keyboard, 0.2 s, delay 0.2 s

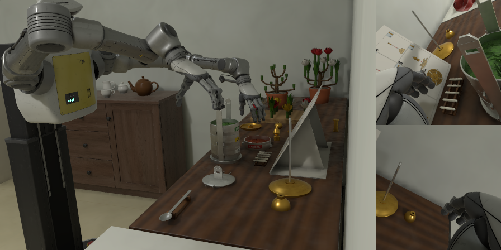R 20 230 1112, 0 100 0, 81 0 -59, 104, tips 7 -22 127, 25 124 128, 7 124 128, -11 124 124. L 231 385 1546, 0 100 -1, -33 1 94, 104, tips 7 24 126, 25 -127 126, 6 -127 126, -12 -128 122. Base. Camera 531, -2 25 97, 100 7 0

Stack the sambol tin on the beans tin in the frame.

L> d12 f19 w10 e6
